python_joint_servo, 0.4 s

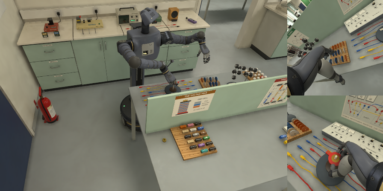R joints 100 8 -115 115 -140 59 -46, 440 128 98, -3 43 -90, 100 7 0, 28, tips 17 17 107, 16 76 108, 7 45 65, -10 42 58, -21 41 52. L joints -30 63 64 128 78 -91 13, 357 461 226, 0 0 -100, -100 0 0, 96, tips 15 12 123, 21 -106 124, 4 -106 125, -13 -107 122, -28 -104 102. Torso joints 712. Base. Camera 1514 -734 1238, -64 33 -70, 43 90 3
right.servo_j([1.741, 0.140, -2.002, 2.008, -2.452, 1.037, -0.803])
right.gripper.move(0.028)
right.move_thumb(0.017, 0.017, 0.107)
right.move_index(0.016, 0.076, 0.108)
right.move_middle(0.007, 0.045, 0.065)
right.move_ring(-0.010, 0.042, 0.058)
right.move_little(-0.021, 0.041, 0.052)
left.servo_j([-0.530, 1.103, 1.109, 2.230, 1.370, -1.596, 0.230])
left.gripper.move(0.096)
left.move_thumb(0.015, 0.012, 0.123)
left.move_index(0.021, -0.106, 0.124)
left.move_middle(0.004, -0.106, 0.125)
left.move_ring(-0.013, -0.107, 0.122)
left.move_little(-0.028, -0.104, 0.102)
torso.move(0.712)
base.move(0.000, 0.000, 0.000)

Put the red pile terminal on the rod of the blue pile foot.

right.servo_j([1.634, 0.122, -2.057, 1.960, -2.579, 1.035, -0.764])
right.gripper.move(0.013)
right.move_thumb(0.017, 0.021, 0.107)
right.move_index(0.017, 0.072, 0.107)
right.move_middle(0.007, 0.044, 0.065)
right.move_little(-0.021, 0.040, 0.053)
